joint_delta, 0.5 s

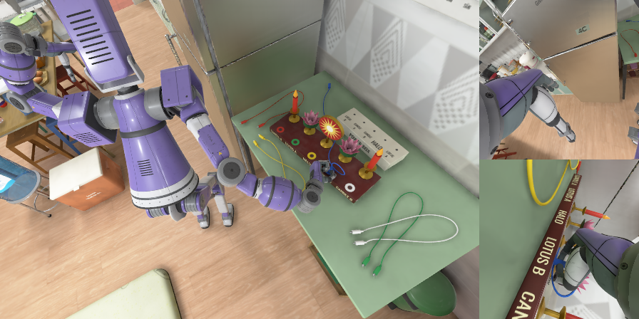R joints -37 18 75 51 -23 68 -1, -137 -703 46, 27 -89 -36, 96 27 3, 1, tips 16 34 106, 19 56 108, 7 45 63, -10 43 56. L joints 127 67 -22 130 124 -111 42, 268 219 429, 0 -1 -100, -82 57 -1, 96, tips 15 12 123, 21 -106 124, 4 -106 125, -13 -107 122. Torso joints 394. Base. Camera -556 -434 924, 51 11 -85, -8 -98 -17

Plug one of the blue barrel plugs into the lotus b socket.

R494497498513494487500499t503513493i503484490m500500500r500500500 L503497498500500499503500 B500500500
